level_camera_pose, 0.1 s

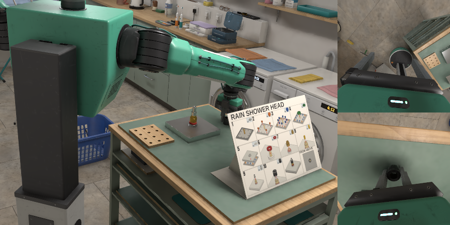R 334 801 1745, 0 100 0, 76 0 -65, 35. L -407 431 1857, 0 100 0, 96 0 -27, 110. Base. Camera 837, 3 41 91, 100 -7 0
R584700686500600500576500435035 L398608714500600500596500473110 B500500500

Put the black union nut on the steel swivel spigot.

R581694685500600500580500440029
